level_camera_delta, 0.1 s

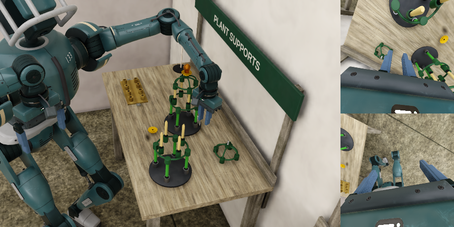R -314 680 730, 0 100 0, -58 0 -81, 110. L 165 887 1072, -1 100 1, -66 -1 75, 25. Base. Camera 1740, 2 63 78, 100 -4 0

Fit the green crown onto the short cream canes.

R500500500 L538532509500500500500 B500500500
